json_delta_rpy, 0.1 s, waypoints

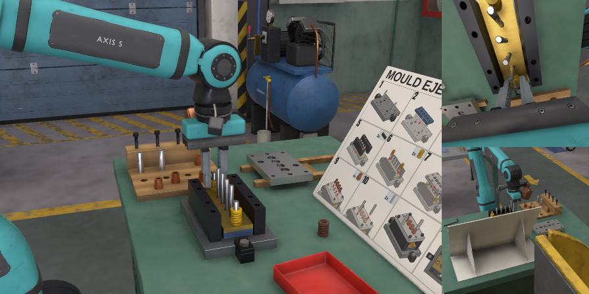R 385 63 67, 0 -1 -100, -100 -2 0, 18. Camera 171 -744 431, 26 91 -34, 96 -27 -1

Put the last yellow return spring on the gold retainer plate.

{"arm": {"position": {"x": -0.2, "y": 0.0, "z": -2.4}, "rotation": {"roll": 0.5, "pitch": 0.3, "yaw": 0.4}, "grip": 0.00}}
